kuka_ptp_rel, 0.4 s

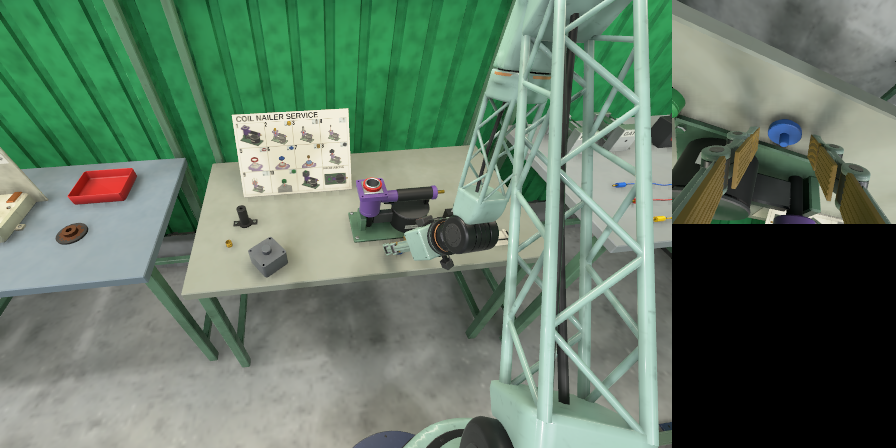R joints 19 53 143 -28 -51 -12, 659 -84 37, 58 19 -79, -30 95 0, 69. Torso joints 146. Camera 59 199 815, 67 -9 -73, -13 -99 0

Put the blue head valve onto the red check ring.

PTP_REL {A1 0.06, A2 0.09, A3 -0.04, A4 -0.04, A5 -0.03, A6 -0.03}
GRIP(39.2)
